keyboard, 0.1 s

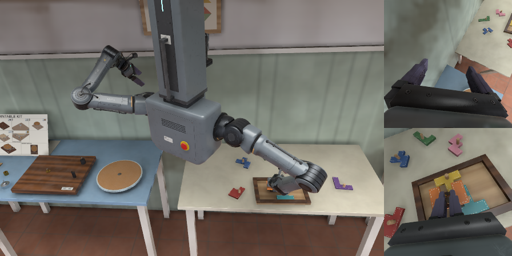R 405 1247 1272, 19 71 68, 96 0 -27, 13. L -355 733 1683, 51 77 39, 26 29 -92, 94. Base. Camera 1333, -3 55 83, 100 6 0

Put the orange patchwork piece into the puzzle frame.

R> a3 f4 s2 q1 x13
